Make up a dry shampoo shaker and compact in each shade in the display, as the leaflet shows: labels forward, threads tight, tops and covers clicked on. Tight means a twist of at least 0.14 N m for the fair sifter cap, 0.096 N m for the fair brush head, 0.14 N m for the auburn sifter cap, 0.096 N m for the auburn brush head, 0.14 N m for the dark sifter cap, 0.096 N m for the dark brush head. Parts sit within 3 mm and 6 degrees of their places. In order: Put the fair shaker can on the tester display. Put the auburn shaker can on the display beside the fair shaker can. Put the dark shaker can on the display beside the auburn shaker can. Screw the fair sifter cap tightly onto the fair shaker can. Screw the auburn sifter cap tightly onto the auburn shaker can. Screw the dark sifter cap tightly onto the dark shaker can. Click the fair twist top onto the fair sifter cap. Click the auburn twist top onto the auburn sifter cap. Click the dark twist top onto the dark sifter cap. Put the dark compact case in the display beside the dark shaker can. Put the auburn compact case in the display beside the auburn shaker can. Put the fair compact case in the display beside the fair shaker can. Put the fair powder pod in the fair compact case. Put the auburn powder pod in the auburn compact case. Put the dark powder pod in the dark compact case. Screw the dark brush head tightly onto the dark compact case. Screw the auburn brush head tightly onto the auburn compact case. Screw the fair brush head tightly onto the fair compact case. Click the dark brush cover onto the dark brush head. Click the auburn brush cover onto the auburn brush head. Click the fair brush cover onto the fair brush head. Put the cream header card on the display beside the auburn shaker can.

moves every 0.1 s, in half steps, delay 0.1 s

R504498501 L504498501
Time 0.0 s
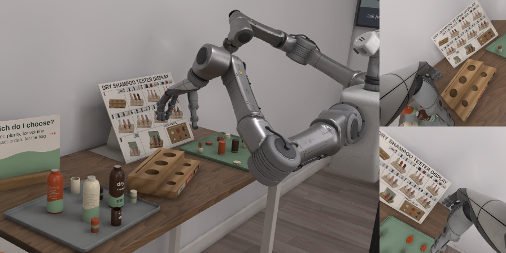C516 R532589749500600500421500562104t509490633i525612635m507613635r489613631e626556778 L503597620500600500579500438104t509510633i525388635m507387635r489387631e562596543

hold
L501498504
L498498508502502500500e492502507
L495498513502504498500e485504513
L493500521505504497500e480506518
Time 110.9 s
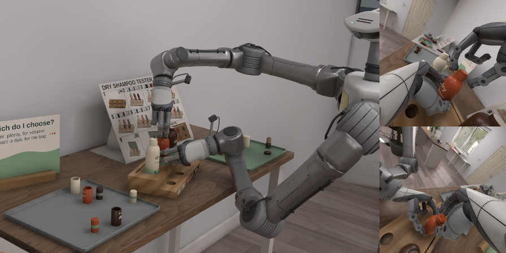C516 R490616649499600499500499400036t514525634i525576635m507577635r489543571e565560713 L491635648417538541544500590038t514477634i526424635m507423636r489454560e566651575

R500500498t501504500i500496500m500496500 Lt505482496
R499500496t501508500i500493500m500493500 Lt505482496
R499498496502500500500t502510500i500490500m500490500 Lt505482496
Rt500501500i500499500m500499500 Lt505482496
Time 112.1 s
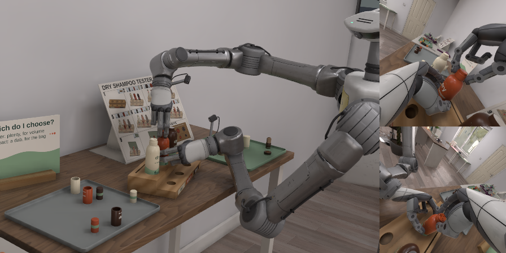C516 R489616649500600500499500400019t516534633i525570635m507568634r489543566e564560712 L491635648417538541544500590038t514477634i526424635m506423635r489454560e566651575

R502498500500572500500t500513496r500501497
R502498500500586502500t501515496
R504498501500588502500t501517495i499491498m500494498r500501498e532414513
R504498499500582502500t501519494i498490497m499493497
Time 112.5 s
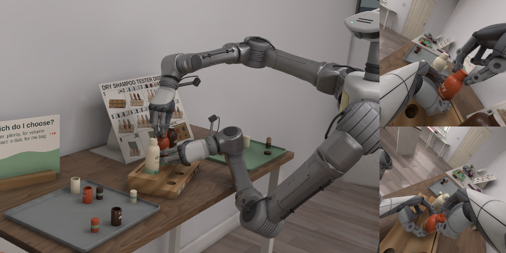C516 R489616649500600501455501410019t516533634i526569635m507568634r489544562e571552719 L491635648417538541544500590038t514477634i526424635m506423635r489454560e566651575

R505498497500578502500t501519494r500501499e514444493
R505498497500580502500t501520494i498489497m499492497r500502499e505504507
R504498499500588502500t501520494m500492497
R502498500500596502500t501520494
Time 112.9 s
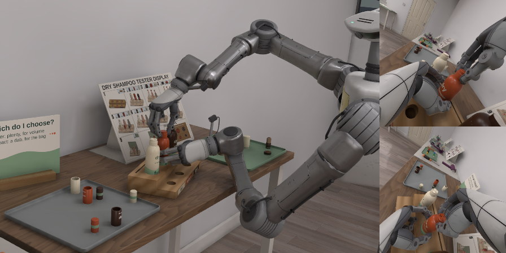C516 R490616649501600501414501450019t516534634i525569635m506567634r489546561e575540719 L491635648417538541544500590038t514477634i526424635m506423635r489454560e566651575

R503498497502602502500t501519493i498488496
R503498495502606502500t501519493
R501498496503610503500t501519493e449496423
R500498498504610501500t501519494
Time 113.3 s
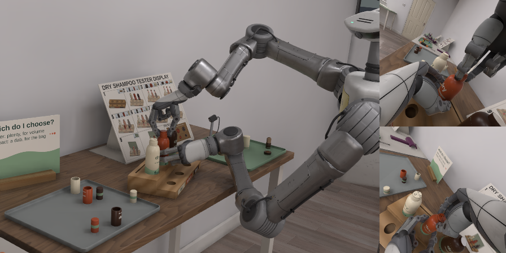C516 R490616650500600499400501510018t516534634i526569635m507568634r489547560e569543714 L491635648417538541544500590038t514477634i526424635m506423635r489454560e566651575

R503498497504608499500t501520494e448492400
R503498497502608498500t501520494e452490393
R503498497502608498500t501520494
R503498497502608498500t501520493e462508395 Lm500509497
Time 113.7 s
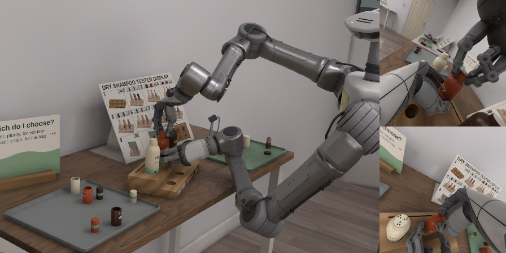C516 R490616649499600499444501583018t516533634i526569635m506567634r489547560e560541696 L491635648417538541544500590038t514478634i526424635m506423635r489454560e566651575

R505500497503608497500t501520493e471490381
R505498497503604497500t501521493e480478370
R503498497502590498500t501520493e488486380
R501496496502566500500t501521493i499490497e491500410
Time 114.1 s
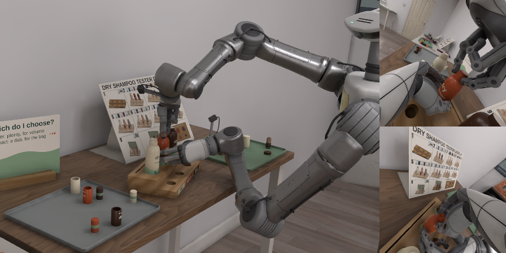C516 R490617649500600499517501599018t516533634i526568635m506567634r489547560e555539674 L491635648417538541544500590038t514478634i526424635m506424635r489454560e566651575

R502496498502534500500t501521493m500494498
Rt501520493
Rt500518494
Rt500514496i498493498m500496499
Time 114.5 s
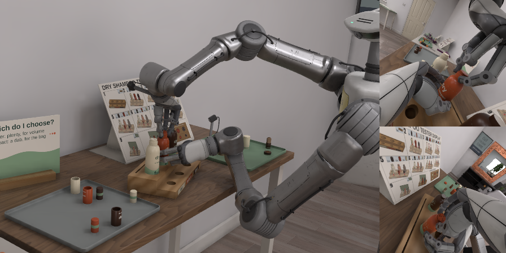C516 R490616649499600500546500589018t516533634i527569635m507567634r489547560e554538663 L491635648417538541544500590038t514478634i526424635m506424635r489454560e566651575

Rt500514496
Rt500512497m500496499 Lt503479495i499509498m500510497
Rt500505499i500497499m500498499e498504489 Lt505466490i498516496m500516495r500500501
Rt500500499i501500500m500500499 Lt506456483i497521493m499521492
Rt500500499i500501500m500501500e498500483 Lt506456483m499521492r500499500
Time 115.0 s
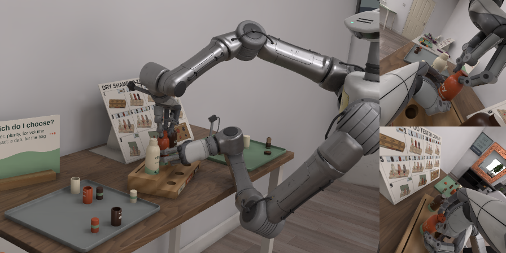C516 R490616649499600500545500589020t516532634i526569635m507567635r489547560e554537662 L491635648417538541544500590037t514478634i526424635m507424635r489454561e566651575

R502498500i500501500m500501500 Lt506456483i498522493m499521492r500500499
Rt500501500i500502500m500501500 Lt506457483r500500499
Rt500499500i500503500m500503500 Lt506459485i498520494m500520493
Rt499494500i500506500m500507500r500499502 Lt505462487i497518495m500518493
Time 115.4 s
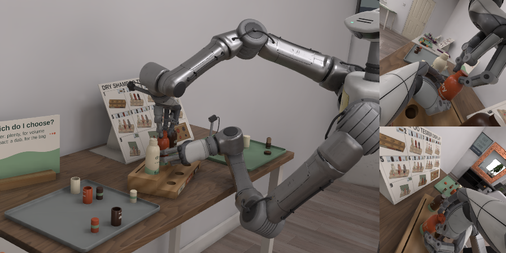C516 R490616649500600500545500589023t515531634i527571635m507569634r489547560e554536660 L491635648417538541544500590036t514477634i526425635m506424635r489453560e566651575

R502498500500498500500t499493500i499505500m500507500r500498506 Lt505466489i497516496m499517494
R502498500500480500500t499495501m500505501r500497507e504490501 Lt504469491i498515496m499515495
R504498501500456500500r500498507 Lt504471491i498514496m499514495
R506496501500432500500r500499505 Lt504472492
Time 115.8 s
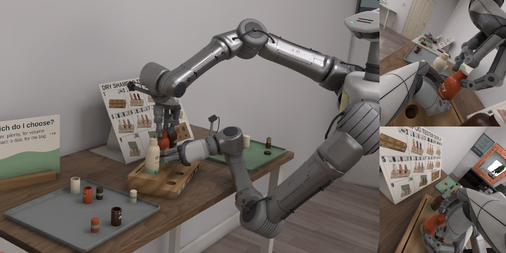C516 R490617649500600500541500591035t514525634i526576635m507576635r489545565e555535661 L491635648417538541544500590037t514477634i525424635m507424635r489454560e566651575

R506498501500414500500t500501500 Lt504472493i499514497
R504498501500406500500r500500502 Lt504469491i499515496m500515495
R504498501500404500500 Lt504467490i499516496
R504498501498404500500 Lt504468490i498515496
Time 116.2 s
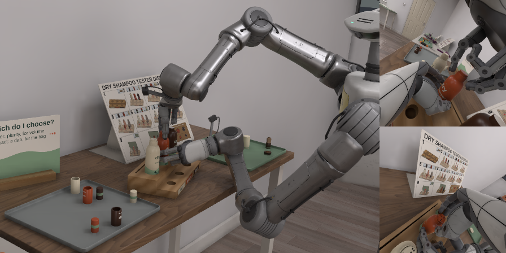C516 R490616649500600501485499599036t514525634i526576635m507576635r489544570e559526670 L491635648417538541544500590037t514477634i526425635m507424635r489454560e566651575

R504500501498404500500 Lt504467490i498516496m499516495
R502498502498404502500 Lt504467490
R502498502498404502500e533504593 Lt504467490
R502498502498404500500 Lt504467490m499516494
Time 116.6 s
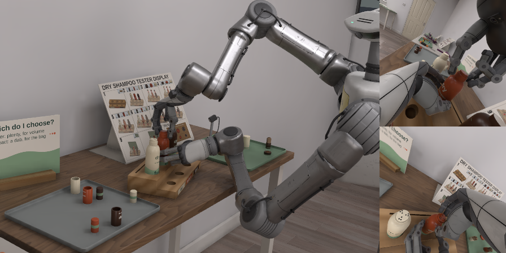C516 R490616649500600501425499566035t514525634i526576635m507576635r489544571e565522688 L491635648417538541544500590037t514477634i526424635m507424636r489454560e566651575

R502500500498404500500e532518585 Lt504468491
R500500500498404502500 Lt504469491i498515496
R500498500498404502500e527512555 Lt504469491m499515495
R500498502498422500500 Lt504468491
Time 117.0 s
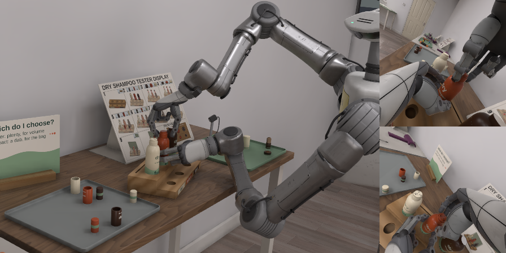C516 R490617649500600502400500503035t514525634i526576635m507576635r489544571e572524704 L491635648417538541544500590037t514477634i526425635m507424635r489454560e566651575

R500496500498444500500 Lt504468491
R500498498498456500500 Lt504468491
R498498500498460500500 Lt504468491
R498496500498460500500e491480467 Lt504468491
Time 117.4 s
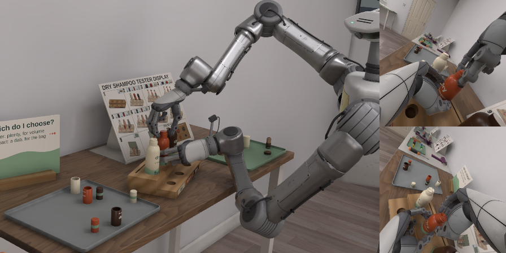C516 R490617650500600501410501457035t514525634i526576635m507576635r489544571e575521706 L491635648417538541544500590037t514477634i526424635m506424636r489454560e566651575

R498496498500458502500 Lt504468491
R504500493500454500500 Lt504469491m500515495
R504502499500462500500 Lt504469491
R503498503500480500500 Lt504469491
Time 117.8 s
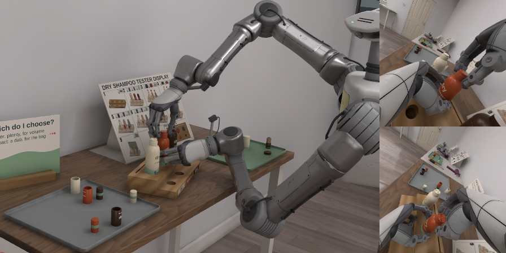C516 R490616649500600500427500432035t514525634i526576635m507576635r489544571e574525709 L491635648417538541544500590037t514477634i526424635m506424636r489454560e566651575

Lt504469491
Lt504469491
Lt504469491
Lt504469491
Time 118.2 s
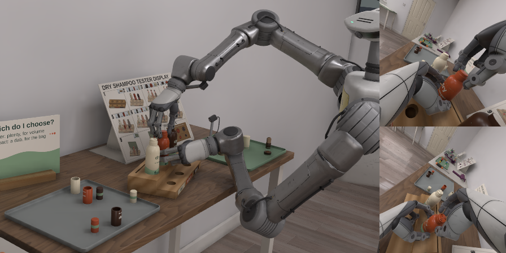C516 R490616650499600500433500426035t514525634i526576635m507576635r489544571e574530713 L491635648417538541544500590037t514477634i526424635m507424636r489454560e566651575

Lt504469491
L500498500t504469491
Lt504469491
Lt504469491
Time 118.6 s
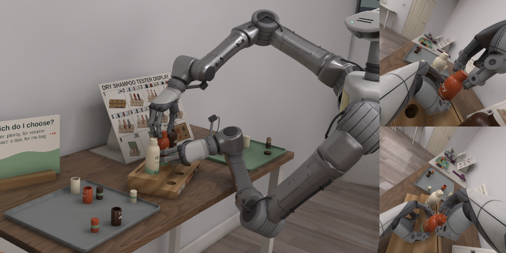C516 R490616650500600500433500426035t514525634i526576635m507576635r489544571e574531713 L491635648417538541544500590037t514477634i526424635m507424636r489454560e566651575

Lt503469491
Lt503469491
R500500498t500503500i500499500m500498500 Lt503469491
R498500500500498500500t501506500i500495500m500495500 Lt503469491
R496498501t501509500i500492500m500492500 Lt503469491
R498498502500500500500t501505500i500490500m500493500 Lt503469491
R500498498500502500500t501504500i500495500m500495500 L502498498t503469491
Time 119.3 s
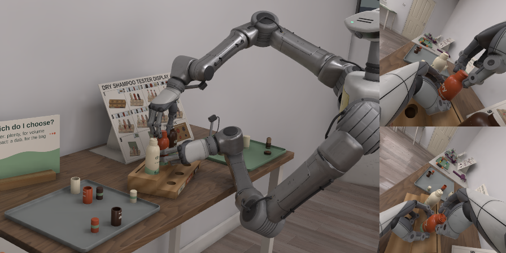C516 R489617650500600500434500425025t515530634i526572635m507572635r489544571e573532713 L491635648417538541544500590037t514477634i526424635m507424636r489454560e566650576

Rt500502500i499499500m500499500 Lt503469491
Rt501513496i499495498m500496498r500500499 Lt503469491
Rt503525491i498489496m500491495r500500497 Lt503469491
Rt504532487i498484494m499487493 Lt503469491
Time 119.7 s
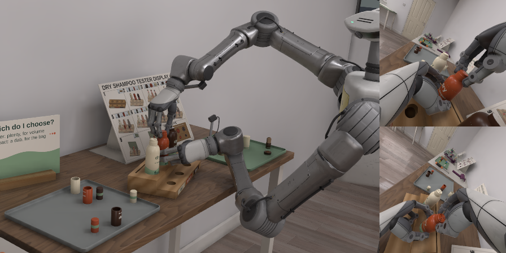C516 R489616650500600500433500426020t515532635i526570636m507567635r489544571e573532713 L491635648417538541544500590037t514477634i526424635m507424636r489454560e566650576

Rt502522492i498487496m499491496r500500497 Lt503469491
R503496497500502500500t501519493i498488496m500493497r500500497 Lt503469491
R503498497502520500500t501519494m500496499r500500497 Lt503469491
R501498496502540500500t501520493r500500497 Lt503469491
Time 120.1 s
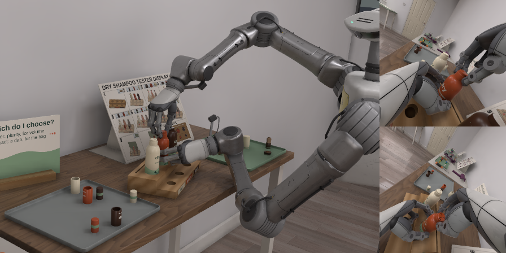C516 R489617650500600500433500426016t516534634i527570635m506564633r489544567e573532713 L491635648417538541544500590037t514477634i526424635m507424636r489454560e566651576

R503496497500548502500t502522492i497487496m500495498r500501497e502420427 Lt503469491
R505496497500546500500t502525491i497486495m500493497r500501497e502464466 Lt503469491
R507498497500542500500t502522493i497487496m500494498r500501497 Lt503470491
R504500501500542502500t501521493m500495498 Lt503470491
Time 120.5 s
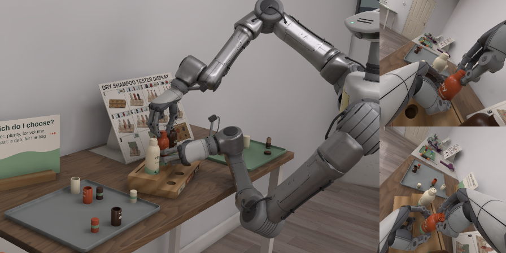C516 R489617650500600501414501449017t516534634i526570635m506564634r489544563e574519703 L491635648417538541544500590037t514477634i526424635m507424636r489454560e566651576

R502500500500544502500t502526490i497484495m500493497r500501498 Lt503470491
R503498497500560500500t502529488i497483494m500491496r500502499e488518497 Lt503469491
R503498495500580500500t502529488 Lt503469491i498516496
R503498495500594502500t502528489m500492496e469496446 Lt503469491
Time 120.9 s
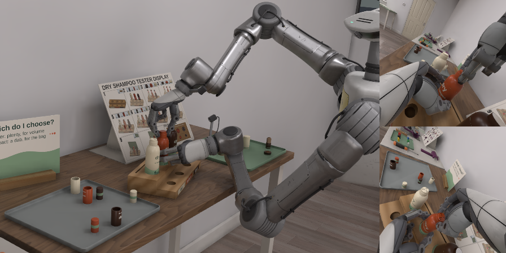C516 R489617651500600500402500482016t516535634i526570635m506564634r489546560e574524707 L491635648417538541544500590037t514477634i526424635m507423636r489454560e566651576

R503498495500598500500t502528489i497482494 Lt503469491
R503498495502596500500t502528489 Lt503469491
R503498495502596498500t502528489e462496405 Lt503470491
R503496495502596498500t502528489 Lt503470491
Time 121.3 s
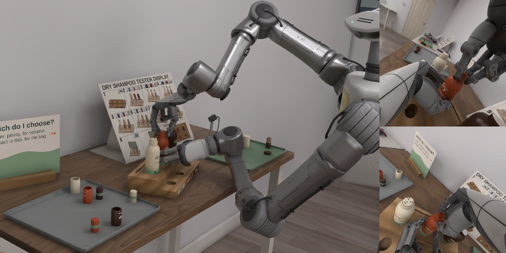C516 R490617650499600499412500548016t516535634i526570635m507564634r489547560e568523695 L491635648417538541544500590037t514477634i525424636m507423636r489454560e566651576

R503498495502598498500t502528489 Lt503470491
R503498495502598498500t502528489e464524406 Lt503470491
R503498495502598498500t502528489 Lt502470491
R503498495502596498500t502528489m499493497e468542413 Lt502470491
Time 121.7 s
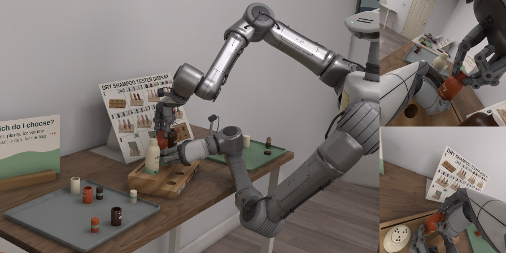C516 R490617650499600499463501593016t516535634i527570635m507564634r489547560e561524678 L491635648417538541544500590037t514477634i526424636m507423636r489454560e566650576

R503498495502594498500t502528489e471548418 Lt502470491
R503498497500580498500t502528489 Lt502470492i498515496
R503498497500562498500t501527489i496481493m500495498 Lt502471492
R504498499500540498500t501526489i496480492m501499500 Lt502471492m499515495
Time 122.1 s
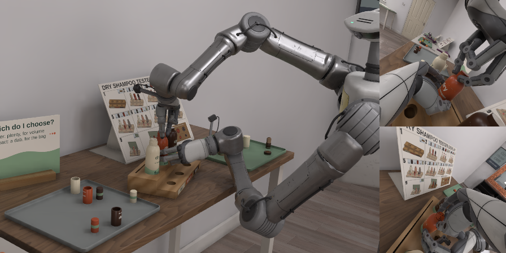C516 R490617649499600500526500596013t516536633i527570636m506560632r489547560e556532663 L491635648417538541545500589037t514477634i526424636m507423636r489454560e566650576

R504498499500524498500t501525489i495479492m501502501 Lt502471492
Rt501523491i496480493m500497498 Lt502471492
Rt500522491 Lt502471492
Rt500522491 Lt502472492m500514495
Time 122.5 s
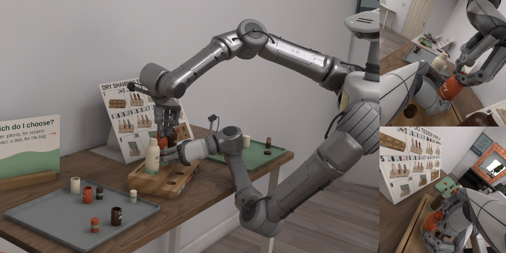C516 R490617649500600501545499589010t517538633i525570635m507559632r489547560e554536660 L491635648417538541545500589037t514477634i526424636m507423636r489454560e566650576

Rt500522491 Lt502472492i498514496
Rt500518493i497484495 Lt502472492
Rt500507498i499494498 Lt502471492
R502498500498502500500t500499500i500501500m500501500 Lt502471492
Lt502470491i498515496m499515495
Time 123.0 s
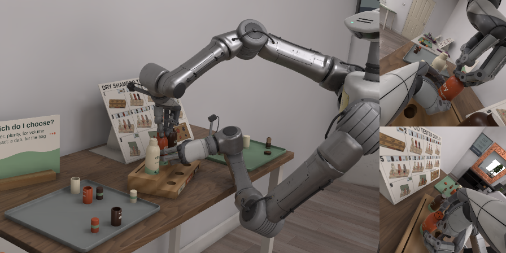C516 R490617649500600501545499589010t517538633i526571636m506555630r489547560e554536660 L491635648417538541544500590037t514477634i526424636m508423636r489454560e566650576

Rm500502501 Lt502471491
Rt500500499i500501500 Lt502471492
Rt500499500i500503500m500503501 Lt502471492
Rt499494500i500506500m500510502r500499503 Lt502470491
R502498498500496500500t498490501i500507500m501517504r500498506 Lt502471492
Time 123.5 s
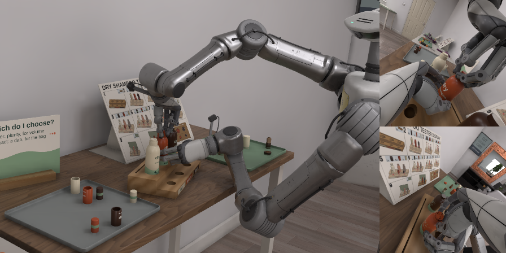C516 R490617649500600500546500589015t516534633i526573636m506558630r489547560e554537660 L491635648417538541544500590037t514477634i526424636m508423636r489454560e566650576

R502498500500470500500t498489501i499504500m501519504r500497507e507484508 Lt502471492
R502496502500442500500t499494501i499500500r500498507 Lt502470491
R502496502498426500500t500499500i500497500m500504501r500499505 Lt502471492
R501496504498424502500e519460545 Lt502470491
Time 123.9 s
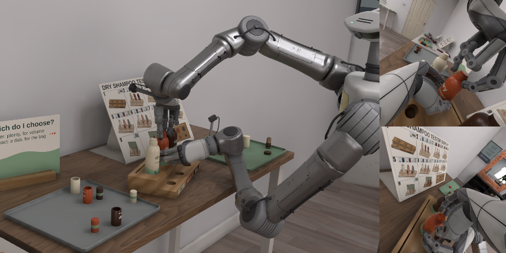C516 R490617649500600501527499596038t514524634i526579636m507577635r489544568e556532662 L491635648417538541544500590037t514477634i525424636m508423636r489454560e566651576

R499498504498428502500i500499500 Lt502470491
R499496504498436500500m500499500r500500501 Lt502470491
R500498502498454500500 Lt502470491
R502498500500472500500 Lt503470491
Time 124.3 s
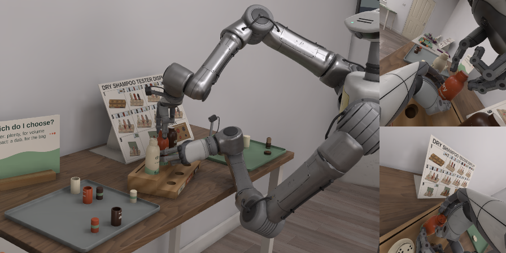C516 R489616650500600500476500597036t514525634i526577636m507577635r489543571e560525672 L491635648417538541544500590037t514477634i525424636m508423636r489454560e566651576

Lt503470491
Lt502470491
Lt503470491
Lt503470491
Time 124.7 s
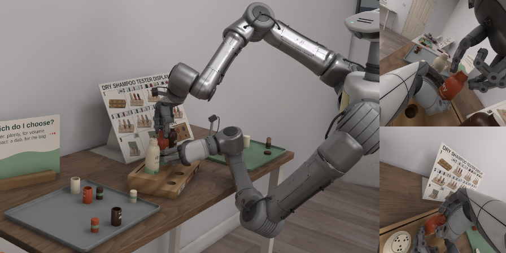C516 R489616650500600500464500593036t514525634i526577636m507577635r489543571e561523675 L491635648417538541544500590037t514477634i525424636m508423636r489454560e566651576

Ri500498499m500499500 Lt503470491i499514496
R504498501t501504500i500494499m500496500 Lt503470491
R506498501t501507500i500491500m500492500 Lt503470491
Rt502510500i500490500m500490500 Lt503470491m498515494
R504498499t500502500i500501500m500499500 Lt503469491i498515496m498516494
Rt500509498i499498499m500498499r500500498 Lt503469491
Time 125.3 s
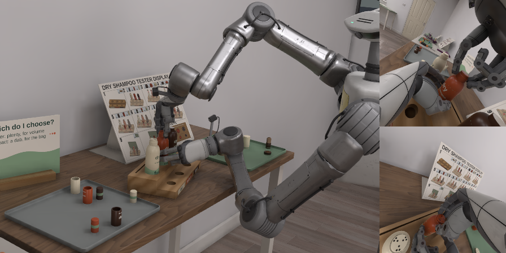C516 R489616650500600500465500593023t515530634i526569636m507569635r489543571e561523675 L491635648417538541544500590037t514477634i526424635m507423636r489454560e566651576

Rt502520493i498492497m499494496r500500497 Lt503468490
Rt503528489i498487495m499488494r500500497 Lt503468490
Rt502526490i498486495m499491496r500500497 Lt503468490
Rt502526491i498483495m500490497r500500497 Lt503468490
